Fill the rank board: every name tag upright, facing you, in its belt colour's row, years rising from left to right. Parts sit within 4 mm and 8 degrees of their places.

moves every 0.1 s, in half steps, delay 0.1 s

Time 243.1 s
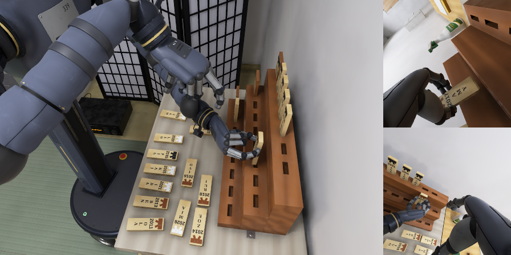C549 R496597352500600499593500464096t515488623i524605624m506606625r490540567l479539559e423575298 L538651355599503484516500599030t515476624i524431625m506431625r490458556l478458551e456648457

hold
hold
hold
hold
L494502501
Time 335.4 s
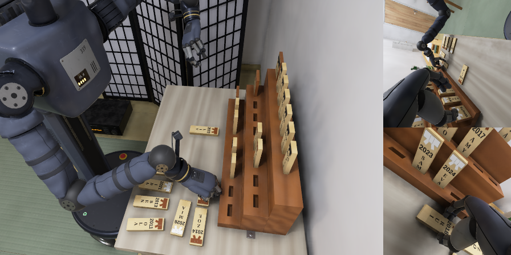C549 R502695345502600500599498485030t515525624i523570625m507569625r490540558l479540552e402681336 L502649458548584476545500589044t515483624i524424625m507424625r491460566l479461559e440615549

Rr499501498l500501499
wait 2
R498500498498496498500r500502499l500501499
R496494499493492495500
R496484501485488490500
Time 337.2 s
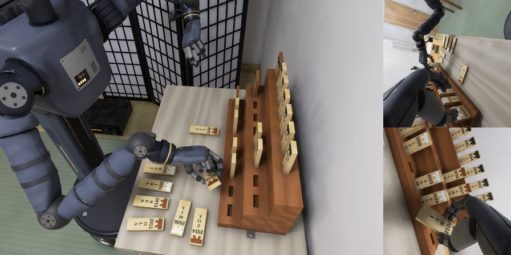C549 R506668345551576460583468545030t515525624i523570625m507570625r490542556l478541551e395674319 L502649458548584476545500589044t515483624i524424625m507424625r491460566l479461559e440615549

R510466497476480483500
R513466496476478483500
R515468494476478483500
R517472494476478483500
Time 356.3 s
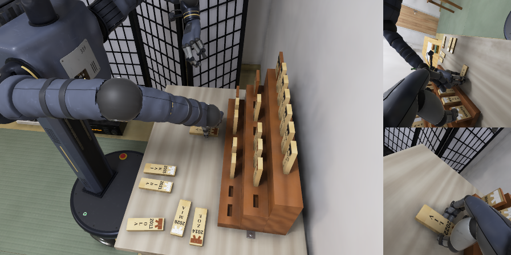C549 R506695409500600501515499599030t515523624i523568625m506568625r490541562l479540556e455595346 L502649458548584476545500589044t515483624i524424625m507424625r491460566l479461559e440616549

R495460481497500477500r500500497l500500498e489476476
R494446467494500469500e479460463
R497438449495500463500i499485495r500501497l500500498
R499438435495500463500
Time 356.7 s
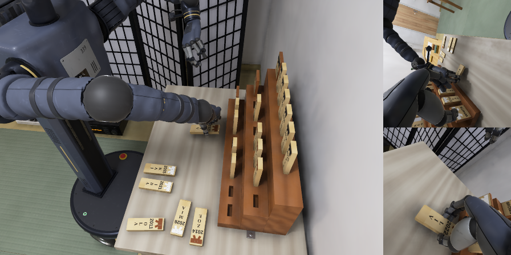C549 R507685404520598498515499599030t515523624i523569626m506568625r490541559l479540554e448585335 L502649458548584476545500589044t515483624i524424625m507424625r491460566l479461559e440616549

R502444426493500463500
R503450422493500463500r499501498l500501498
R505454420493500463500
R505458418493500463500
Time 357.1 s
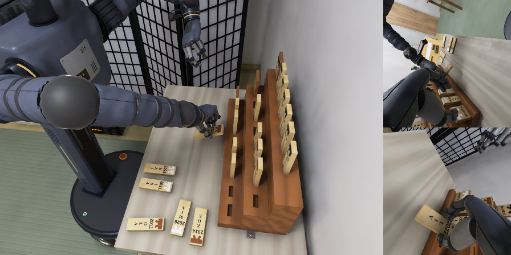C549 R509672388547588494515499599030t515523624i524568625m506568625r490542557l479541552e437577321 L502649458548584476545500589044t515483624i524424625m507424625r491460566l479461559e440616549

R507462416495500465500
R510464415495500465500
R510468413493498463500
R512470413493498463500
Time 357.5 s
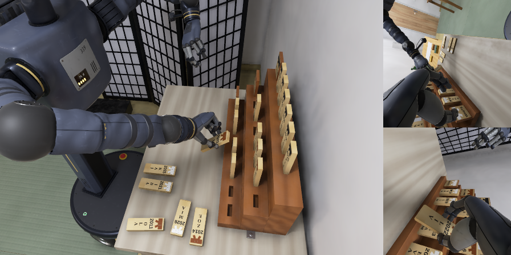C549 R513661367573568490514499599030t515523624i524568625m506568625r490542556l478541551e424581304 L502649458548584476545500589044t515483624i524424625m507424625r491460566l479461559e440616549

R516472413495500463500
R518474416495500463500
R519478422495500465500
R520482426494500469500
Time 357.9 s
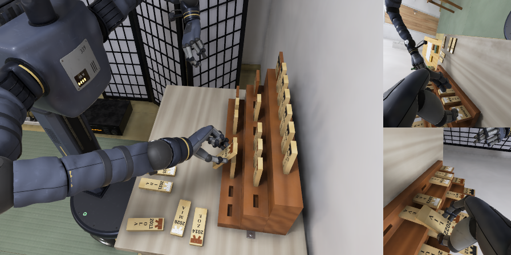C549 R518655350587548489513500599030t515523624i524568625m506568625r490542556l478541551e409600290 L502649458548584476545500589044t515483624i524424625m507424625r491460566l479461559e440616549

R522488430494500471500
R523490435496500471500e480620499
R527492435496500471500e492616513
R534498440496500467500e508616529
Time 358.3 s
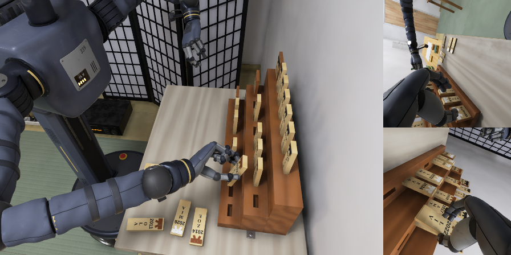C549 R525651334596525487513501599030t515523624i524568625m506568625r490542556l478541551e400626288 L502649458548584476545500589044t515483624i524424625m507424625r491460566l479461559e440616549

R542504447495500463500
R535510462496500469500
R523512481497500477500
R511506491498502486500
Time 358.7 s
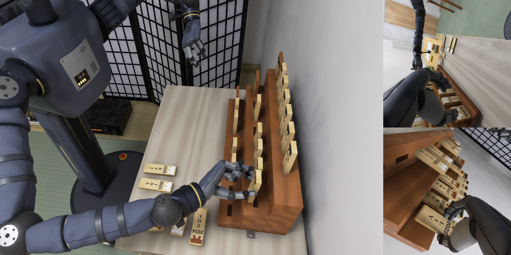C549 R532651326599506487513501599030t515523624i524568625m506568625r490542556l478541551e401647296 L502649458548584476545500589044t515483624i524424625m507424625r491460566l479461559e440616549

hold
hold
Rt502531489r500501499l500501500
hold
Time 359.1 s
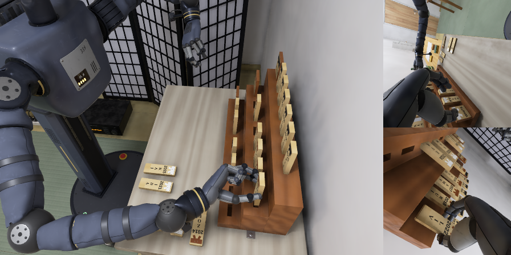C549 R533652325599501486514501599030t515523624i524568625m506568625r490542556l478541551e401649298 L502649458548584476545500589044t515483624i524424625m507424625r491460566l479461559e440616549

hold
R498502500
hold
hold
R496502499
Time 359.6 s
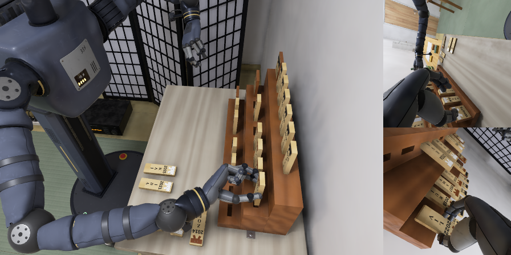C549 R533652325599501486514501599030t515524624i524568625m506569625r490543556l478542551e401649298 L502649458548584476545500589044t515483624i524424625m507424625r491460566l479461559e440616549

R498506502502500500500
R498510500504502501500
R498512500
R496512499
R496514499
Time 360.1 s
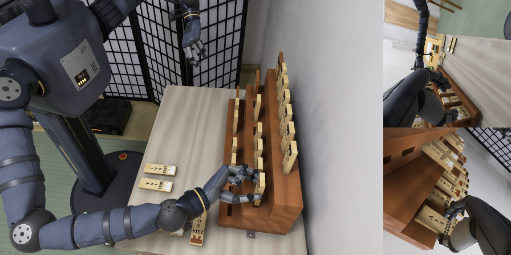C549 R534654326599502485515500599030t515524624i524568625m506569625r490543556l478542551e402650299 L502649458548584476545500589044t515483624i524424625m507424625r491460566l479461559e440616549

R496514497
R496512497
R496512499
R496512499
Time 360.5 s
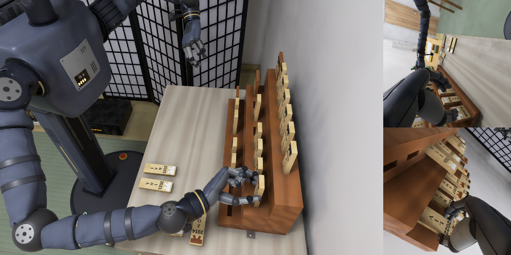C549 R534656325599502485515500599030t515524624i524568625m506569625r490543556l478542551e401652300 L502649458548584476545500589044t515483624i524424625m507424625r491460566l479461559e440616549

R496514499
R498514500
R498512498
R496510497
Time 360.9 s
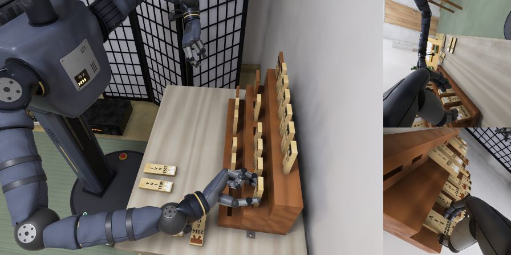C549 R534659325599502485515500599030t514524624i524568625m506569625r490543556l478542551e402654301 L502649458548584476545500589044t515483624i524424625m507424625r491460566l479461559e440616549

hold
hold
hold
Rt503526492i498487497m500488496
R498502500t501511498i499494499m500495499
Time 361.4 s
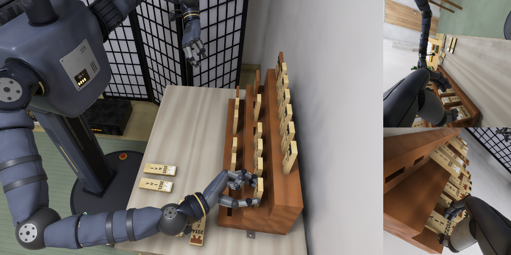C549 R534659325599502485515499599030t514524624i524568625m506569625r490543556l478542551e401654301 L502649458548584476545500589044t515483624i524424625m507424625r491460566l479461559e440616549

Rt500499500i500501500m500501500
Rt500498500i500502500m500502500
R494502497t500498500i500503500m500503500
R492502499t500497500i500504500m500504500
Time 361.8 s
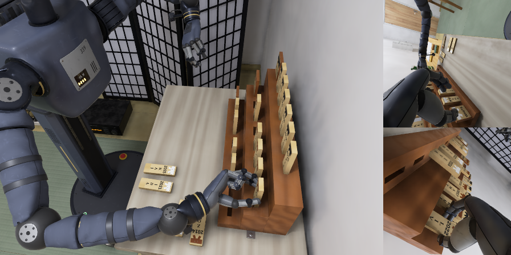C549 R534659326599502485515500599035t514521624i524571625m506571626r490543556l478542551e401654301 L502649458548584476545500589044t515483624i524424625m507424625r491460566l479461559e440616549

R490500501504504501500t501495500i500505500m500505500r500499504l501498502
R486498502509508505500t501496500l500499503
R477498503517514510500t501498500r500498507l501498506
R471496504522520513500l500499504
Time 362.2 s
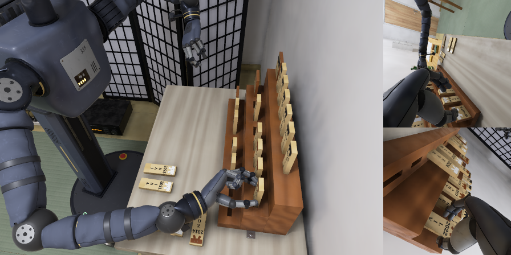C549 R532659326598506481519495598044t515517624i524576625m506576626r490542559l478541553e398652298 L502649458548584476545500589044t515483624i524424625m507424625r491460566l479461559e440616549

R463498505526522516500t500501500r500501503
R457500502526522516500r500500502l500500502
R456504500526520516500r500500502
R458506498528520516500r500499503
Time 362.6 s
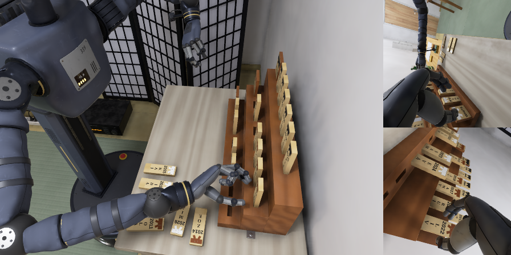C549 R524659326592522468536480591044t515517624i524576625m506576626r490541564l478540557e393642291 L502649458548584476545500589044t515483624i524424625m507424625r491460566l479461559e440616549

R458508496526522518500r500500501l501500501
R458510494526522518500r500499501
R458510494526522518500
R460510495526522516500l500499501
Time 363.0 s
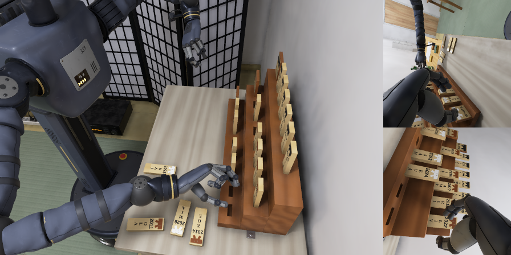C549 R515661325582542460554469578043t515518624i524576625m506576626r490540566l479540559e389634288 L502649458548584476545500589044t515483624i524424625m507424625r491460566l479461559e440616549

R461512493526522516500
R461514493526520518500l500500501
R463514493526520518500
R463514491526522516500
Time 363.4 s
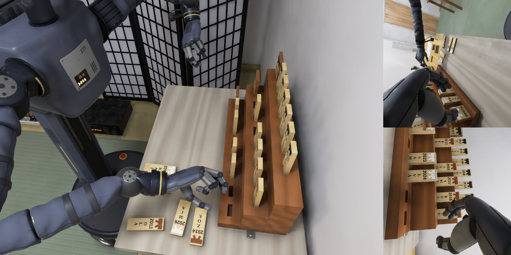C549 R506664324568560458570464561043t515518624i524576625m506576626r490540566l479539560e385630286 L502649458548584476545500589044t515483624i524424625m507424625r491460566l479461559e440616549

R463516489526522516500
R465518489526522518500
R465518489526522518500
R465518487526522516500
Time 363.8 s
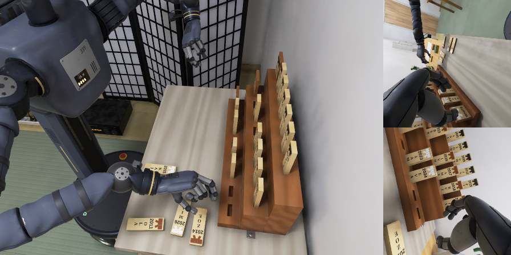C549 R498668322552576461584464541043t515518624i524576625m506576626r490540566l479539560e382629285 L502649458548584476545500589044t515483624i524424625m507424625r491460566l479461559e440616549

R467520487526522516500
R467522487526522518500
R468524485526522518500
R470526486526522516500
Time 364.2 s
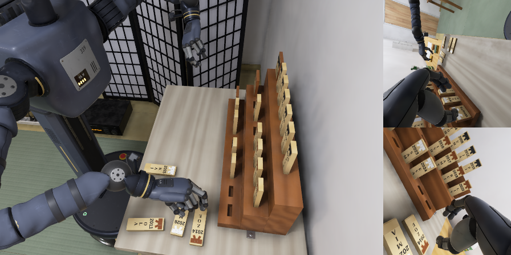C549 R490673320535589470593469519043t515518624i524576625m506576626r490540566l479539560e380627285 L502649458548584476545500589044t515483624i524424625m507424625r491460566l479461559e440616549

R472528486524522515500
R474530486524522517500
R476532487526522518500e520500501
R480534487526522516500
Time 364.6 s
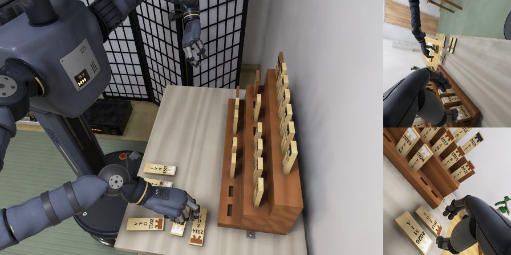C549 R484679317519597484598480497043t515518624i524576625m506576626r490540566l479539560e378626285 L502649458548584476545500589044t515483624i524424625m507424625r491460566l479461559e440616549

R485532490526520516500
R489530492526520516500
R493522493518516513500
R497516495511510508500
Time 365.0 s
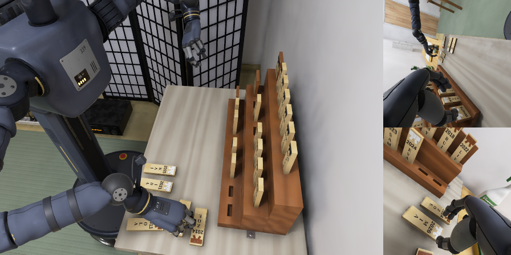C549 R481686316506600501598495479043t515518624i524576625m506576626r490540566l479539560e379627285 L502649458548584476545500589044t515483624i524424625m507424625r491460566l479461559e440616549

R498508498506506503500
hold
hold
R496518499
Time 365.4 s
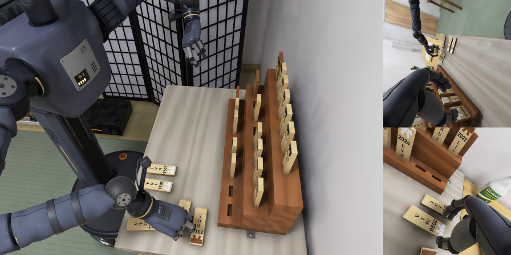C549 R481687316503600504597498476043t515518624i524576625m506576626r490540566l479539560e380627285 L502649458548584476545500589044t515483624i524424625m507424625r491460566l479461559e440616549

R496534497
R498536498502500500500
R498530500t500504500i500496500m500495500
R498520500t500511500i500489500m500489500
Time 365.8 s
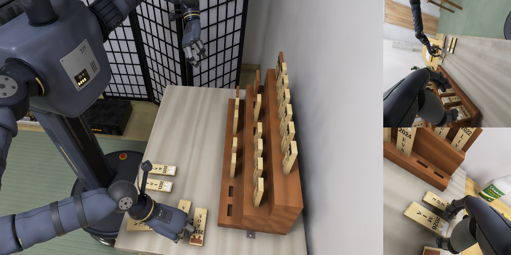C549 R481693316503600505597499476043t515518624i524576625m506576626r490540566l479539560e380630286 L502649458548584476545500589044t515483624i524424625m507424625r491460566l479461559e440616549

R496514497t501508499i500496499m500496499r500500499l500500499
Rt500502500i500498500m500497500r500501500
R496506499t501510498i499495499m500494498r500500499
Rt502521494i499488497m499488496r500500497l501500497
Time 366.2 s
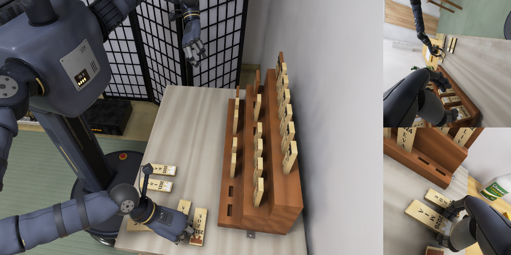C549 R481695316503600505597498476033t515523624i524571625m507570626r490540566l478539559e380630286 L502649458548584476545500589044t515483624i524424625m507424625r491460566l479461559e440616549

Rt503531490i498484496m499484494r500500497
R496504499498498500500r500500497
R496500499494496497500t503530490i498484496r500500497l501501498
R498494500491492495500l501501498
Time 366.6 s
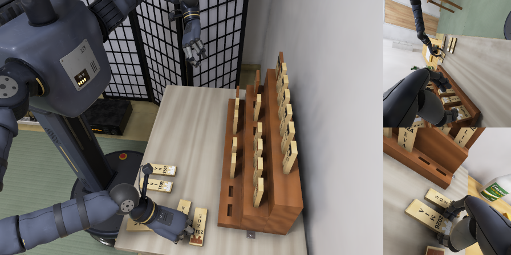C549 R481695316504600503597497477030t515524624i523569625m506569625r490540562l479540556e380631286 L502649458548584476545500589044t515483624i524424625m507424625r491460566l479461559e440616549

R500486502485486490500r500500497l500500498
R501480504480480485500r500500497l500500498
R505476507476478483500
R509474507474478482500t502530489r500501498l500501498
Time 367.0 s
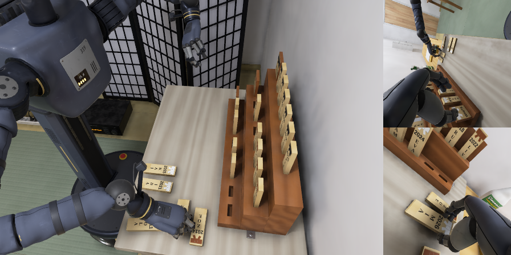C549 R482690317514598490599485492030t515524624i523569625m506569625r490540559l479540553e378630285 L502649458548584476545500589044t515483624i524424625m507424625r491460566l479461559e440616549

R513474508474478484500
R513476508476478485500
R515478508476476483500r500501499l500501499
R515478510474476482500e522502501
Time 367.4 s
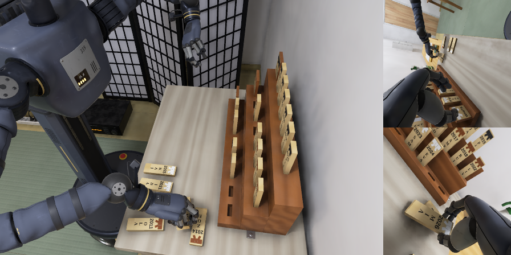C549 R487684318529592475595473513030t515524624i523569625m506569625r490541557l478541552e378630285 L502649458548584476545500589044t515483624i524424625m507424625r491460566l479461559e440616549

R515478510474478482500
R515480508476478483500r499501499
R515482508476478485500
R517482506476478483500
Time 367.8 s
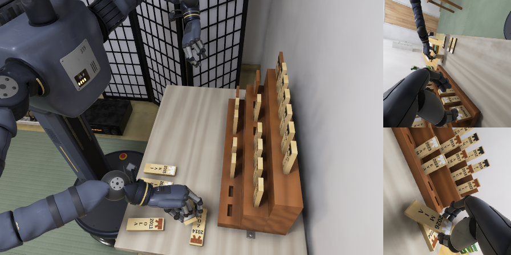C549 R491679320546581464587466535030t515524624i523569625m506569625r490542556l478542551e378630285 L502649458548584476545500589044t515483624i524424625m507424625r491460566l479461559e440616549

R519482509476476483500
R519484509474478482500
R519484507474478482500
R517486506476478485500
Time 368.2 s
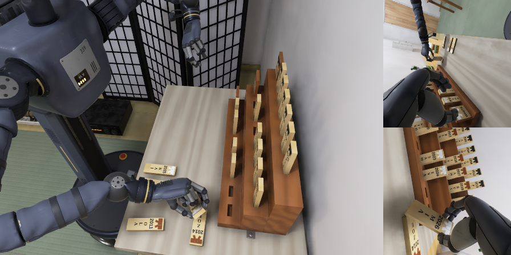C549 R497674322562567459575465556030t515524624i523569625m506569625r490542556l478542551e379631286 L502649458548584476545500589044t515483624i524424625m507424625r491460566l479461559e440616549

R519484507476478483500
R519486507476476483500
R519488507476476485500
R522488505476478483500
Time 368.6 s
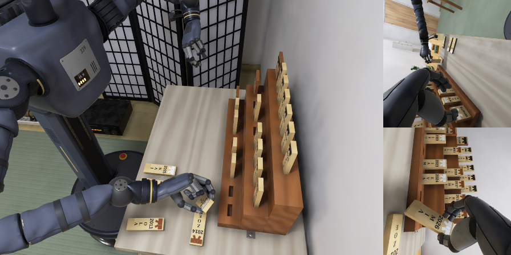C549 R502669324577550461559469575030t515524624i523569625m506569625r490542556l478542551e380633286 L502649458548584476545500589044t515483624i524424625m507424625r491460566l479461559e440616549

R522488505476478483500
R522492505476478483500
R524492505476478483500
R524494505476476483500
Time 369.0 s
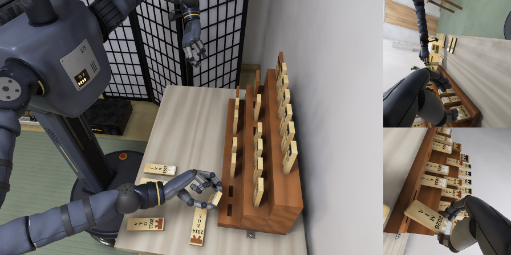C549 R509666326589533467541478588030t515524624i523569625m506569625r490542556l478542551e382639289 L502649458548584476545500589044t515483624i524424625m507424625r491460566l479461559e440616549

R526496504474476482500
R528500504474478482500
R524504501476478485500
R518512498478478485500
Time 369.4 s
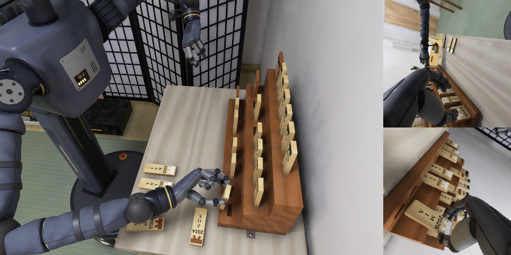C549 R515664328597515479522492597030t515524624i523569625m506569625r490542556l478542551e384651295 L502649458548584476545500589044t515483624i524424625m507424625r491460566l479461559e440616549

R513512496482484487500
R505512497487490492500
R498506498495494495500
hold
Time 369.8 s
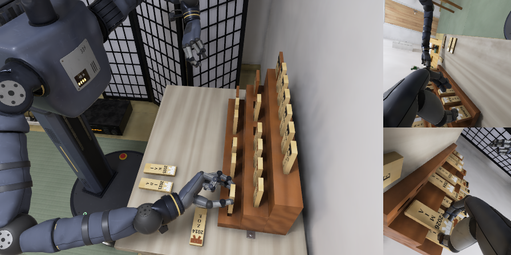C549 R518666328599507487513501599030t515524624i523569625m506569625r490542556l478542551e386657299 L502649458548584476545500589044t515483624i524424625m507424625r491460566l479461559e440616549

hold
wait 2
R499504496500500502500
R499506496
R497510495502502502500
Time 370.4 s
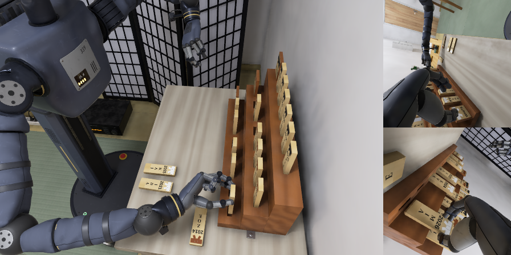C549 R518666328599508487513501599030t515524624i523569625m506569625r490542556l478542551e387657299 L502649458548584476545500589044t515483624i524424625m507424625r491460566l479461559e440616549

R496514497
R496514499500500500500
R496514499
R496514497
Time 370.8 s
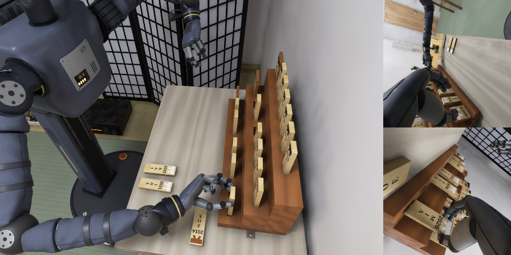C549 R518669328599508487513501599030t515524624i523569625m506569625r490542556l478542551e387658300 L502649458548584476545500589044t515483624i524424625m507424625r491460566l479461559e440616549

R496514497
R496512497
R496512499
R496512499
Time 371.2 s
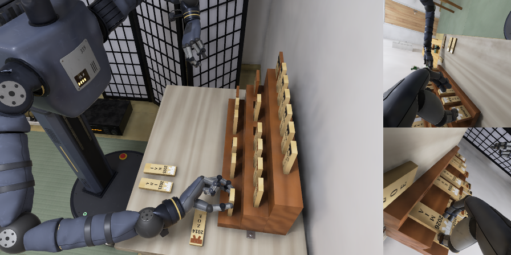C549 R518672328599508487513501599030t515524624i523569625m506569625r490542556l478542551e386660301 L502649458548584476545500589044t515483624i524424625m507424625r491460566l479461559e440616549

R498514498
R498514498
hold
hold
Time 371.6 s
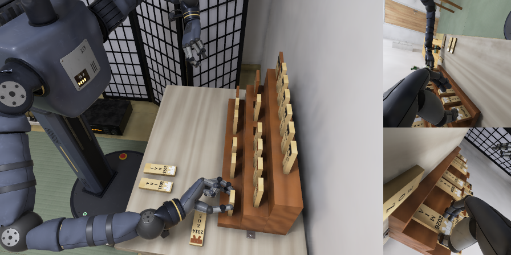C549 R518673328599508487513501599030t515524624i523569625m506569625r490542556l478542551e387661302 L502649458548584476545500589044t515483624i524424625m507424625r491460566l479461559e440616549

Rt501523494i499488497m500489497r500501499
R496502499t500508498i500496499m500496499r500501500
Rt500499500i500501500m500501500r500499500
R496502497t500498500i500502500m500502500r500499500
R494502497t500497500i500503500m500503500
R492500499t500497500i500504500m500504500
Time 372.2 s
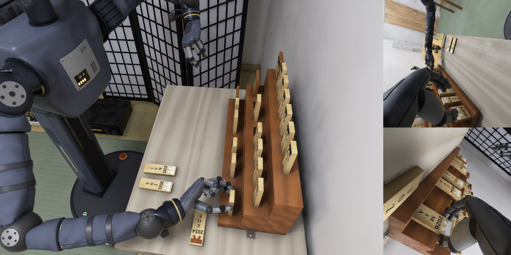C549 R517673328599508487513501599035t514521624i523572626m506572626r490542556l478542551e386661302 L502649458548584476545500589044t515483624i524424625m507424625r491460566l479461559e440616549

R490498501501500504500t501495500i500505500m500505500r500499502l501498502
R486498502502500512500t501497500m500503500r500499506l501498503
R477496507505500523500r500499505l501498506
R466496510506500531500l500499505
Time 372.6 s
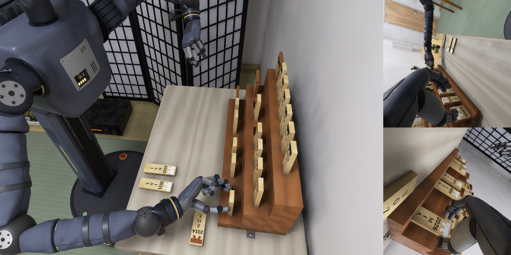C549 R515673329597518487513500599044t515518624i523576626m506576626r490540561l479540555e385653296 L502649458548584476545500589044t515483624i524424625m507424625r491460566l479461559e440616549

R456498512507502535500r500500502
R449500515509502538500r500500502l500500502
R449502515509500538500r500500502l500500502
R451504516509500538500r500500502e531402480
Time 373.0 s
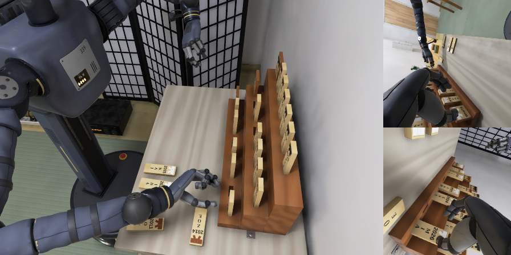C549 R505673333589544487514499599044t515517624i523577626m506576626r490540563l478539559e386629286 L502649458548584476545500589044t515483624i524424625m507424625r491460566l479461559e440616549

R453504518509500538500r500500502e536418491
R455504520507500537500r500500502e537430497
R455504520507502537500l501500500
R455506518509502540500
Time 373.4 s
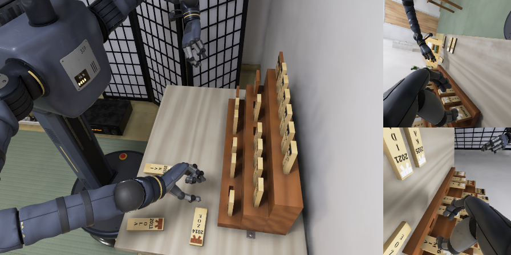C549 R494674337573568489516498599044t515517624i523577626m506576626r490540566l478539559e388613284 L502649458548584476545500589044t515483624i524424625m507424625r491460566l479461559e440616549

R457508518509500540500
R459510523507500537500
R459510523507500537500
R461510523507502537500
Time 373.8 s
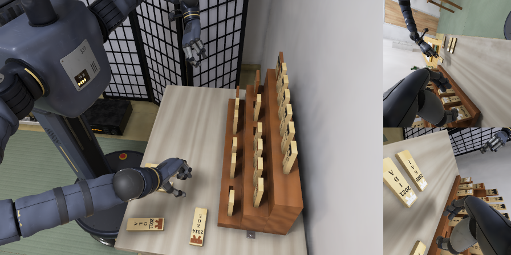C549 R484676342550586493517498599044t515517624i523577626m506576626r490540566l479539559e390609284 L502649458548584476545500589044t515483624i524424625m507424625r491460566l479461559e440616549

R461514523507502535500
R461518521507500535500
R463522519509500538500
R467526520509502538500
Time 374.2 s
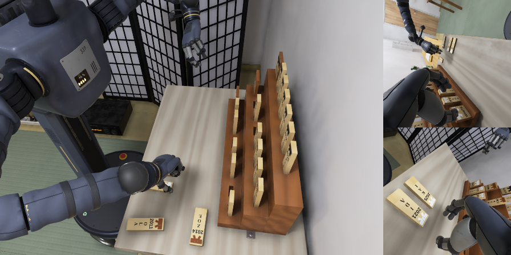C549 R475680347524597498519498598044t515517624i523577626m506576626r490540566l479539559e395608285 L502649458548584476545500589044t515483624i524424625m507424625r491460566l479461559e440616549

R474528515507502535500
R483530510506500533500
R489526505504500527500
R496516501504500519500
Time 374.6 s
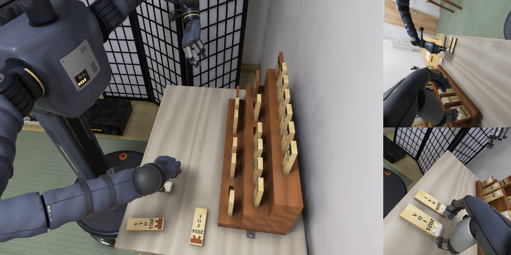C549 R471686350500600502520498598044t515517624i523577626m506576626r490540566l479539559e403609287 L502649458548584476545500589044t515483624i524424625m507424625r491460566l479461559e440616549

R498508500503500510500
hold
hold
R496518499
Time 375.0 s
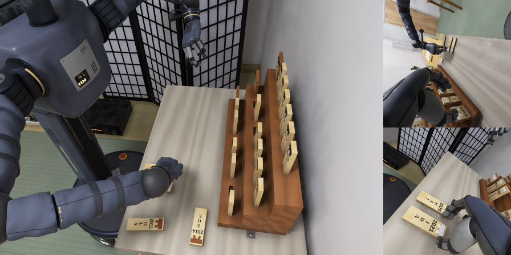C549 R470687351495600503520498598044t515517624i523577626m506576626r490540566l479539559e405610288 L502649458548584476545500589044t515483624i524424625m507424625r491460566l479461559e440616549

R498534500500498498500
R498536498
R498528498t500504500i500495500m500495500
R496520499t500512500i500488500m500489500
